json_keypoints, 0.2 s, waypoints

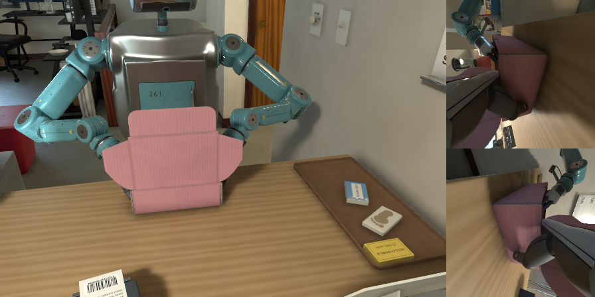R 554 -118 33, 71 -1 -71, 2 100 1, 4, tips 15 40 122, 19 58 123, 4 59 124. L 555 116 33, 71 1 -70, -1 100 1, 4, tips 15 -40 122, 21 -58 123, 5 -59 124. Base. Camera 1358 -26 593, -87 17 -47, 18 98 1
{"right": {"points": [469.5, -116.9, 118.1, 554.2, -129.8, 33.2, 554.7, -106.2, 33.5], "thumb": [14.5, 40.2, 121.9], "index": [19.2, 58.4, 123.0], "middle": [3.7, 59.3, 123.8]}, "left": {"points": [469.3, 114.7, 117.5, 554.6, 128.2, 33.3, 554.9, 104.7, 33.2], "thumb": [14.7, -40.0, 122.3], "index": [20.6, -58.3, 123.2], "middle": [4.9, -58.9, 123.6]}, "base": [0.0, 0.0, 0.000]}

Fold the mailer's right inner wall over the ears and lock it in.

{"right": {"points": [471.4, -115.2, 116.5, 555.7, -126.0, 31.2, 556.1, -106.0, 31.5], "thumb": [18.5, 67.2, 107.9], "index": [19.6, 44.1, 116.9], "middle": [4.2, 51.5, 120.4]}, "left": {"points": [471.2, 114.2, 115.8, 556.1, 125.7, 31.2, 556.4, 105.7, 31.1], "thumb": [18.4, -67.0, 108.3], "index": [20.0, -43.3, 117.0], "middle": [4.3, -50.2, 119.5]}, "base": [32.0, 5.2, -0.004]}
